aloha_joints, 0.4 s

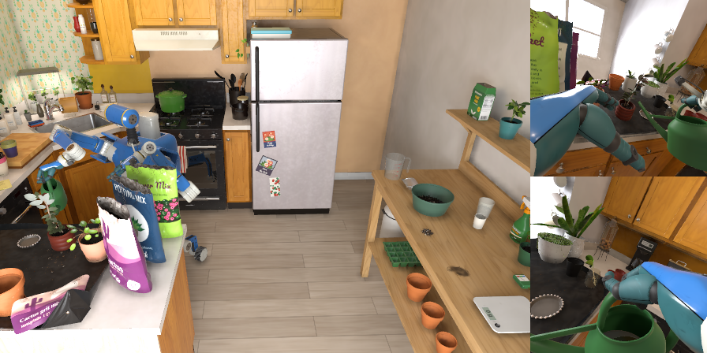R joints 123 36 -90 81 -112 100 -59, 660 -30 212, 47 -4 -88, 55 -77 33, 0, tips 55 68 100, 20 43 79, 4 42 51. L joints 34 69 25 137 77 -89 101, 455 228 236, 44 -73 -53, -87 -48 -6, 96, tips 15 12 123, 21 -106 124, 4 -106 125. Torso joints 455. Base. Camera 1678 1644 1150, -80 -36 -48, -41 91 0
[0.600, 1.198, 0.436, 2.385, 1.345, -1.559, 1.766, 1.00, 0.015, 0.012, 0.123, 0.021, -0.106, 0.124, 0.004, -0.106, 0.125, 2.146, 0.629, -1.576, 1.420, -1.962, 1.740, -1.037, 0.00, 0.055, 0.068, 0.100, 0.020, 0.043, 0.079, 0.004, 0.042, 0.051, 0.455, 0.000, 0.000, 0.000]

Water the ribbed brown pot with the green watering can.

[0.600, 1.198, 0.439, 2.387, 1.347, -1.560, 1.767, 1.00, 0.015, 0.012, 0.123, 0.021, -0.106, 0.124, 0.004, -0.106, 0.125, 2.164, 0.487, -1.601, 1.193, -1.956, 1.749, -1.183, 0.00, 0.041, 0.079, 0.096, 0.022, 0.041, 0.069, 0.005, 0.044, 0.050, 0.456, 0.000, 0.000, 0.000]
